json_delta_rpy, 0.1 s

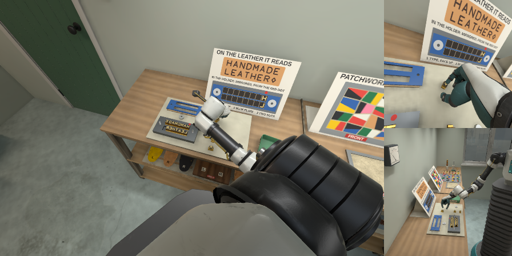R 399 -471 76, 19 4 -98, 17 -99 0, 15, tips 15 26 124, 16 68 125, 6 43 74, -10 40 66, -22 39 59. Base. Head -38 55. Camera 47 -50 739, 45 -36 -82, -62 -78 0

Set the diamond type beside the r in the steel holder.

{"arm": {"position": {"x": -4.1, "y": -8.4, "z": -3.8}, "rotation": {"roll": 0.1, "pitch": 0.0, "yaw": -0.8}, "grip": 0.15}}
